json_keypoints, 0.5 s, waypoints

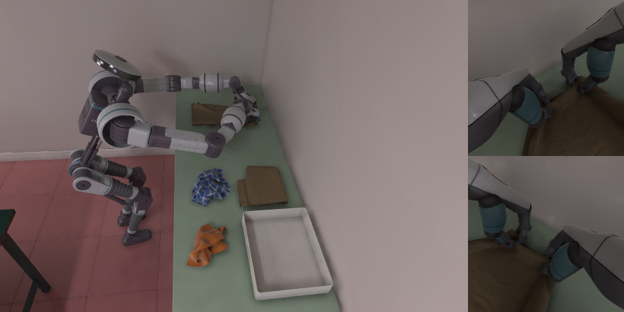R 967 6 22, 3 21 -98, 99 -12 1, 0, tips 23 52 150, 30 71 153, 6 74 153. L 1001 110 22, -8 -19 -98, -89 46 -2, 3, tips 24 -51 150, 30 -72 153, 6 -76 153. Base. Camera 30 -1538 1371, 34 64 -69, 91 -42 6
{"right": {"points": [963.1, -18.6, 139.0, 957.2, 7.6, 21.6, 977.1, 5.3, 21.8], "thumb": [23.1, 52.3, 149.6], "index": [29.9, 71.1, 153.1], "middle": [6.0, 73.9, 153.0]}, "left": {"points": [1010.9, 132.6, 139.0, 991.1, 115.1, 21.4, 1011.1, 104.7, 21.8], "thumb": [23.6, -50.9, 149.7], "index": [29.5, -71.7, 152.8], "middle": [5.5, -76.0, 152.9]}, "base": [0.0, 0.0, 0.000]}

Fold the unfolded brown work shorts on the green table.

{"right": {"points": [960.2, -17.6, 131.3, 953.1, 8.5, 14.0, 973.0, 6.1, 14.0], "thumb": [23.9, 65.4, 144.9], "index": [29.3, 58.2, 149.3], "middle": [6.6, 64.7, 151.2]}, "left": {"points": [1009.4, 136.7, 131.6, 989.4, 119.0, 14.1, 1007.2, 109.9, 14.2], "thumb": [23.7, -65.0, 144.9], "index": [29.7, -59.8, 149.0], "middle": [5.7, -67.9, 151.2]}}
